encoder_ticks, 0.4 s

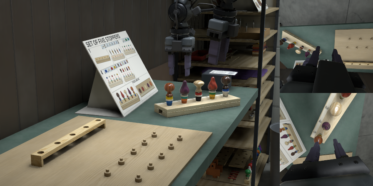R joints 93 3 -120 77 -62 10 85, 510 -15 156, 0 0 -100, -98 17 0, 46. L joints 98 42 -110 129 -68 -11 -33, 380 149 232, 12 -11 -99, 45 89 -5, 43. Torso joints 684. Base. Camera 370 1478 439, 18 -96 -23, -98 -18 -1
3108,2086,684,2919,1348,2158,3014,46,3158,2529,798,3511,1277,1922,1675,43,684,0,0,2048

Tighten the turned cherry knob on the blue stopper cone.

3142,2053,599,2909,1425,2215,2482,46,3072,2570,806,3507,1382,1783,1883,43,689,0,0,2048
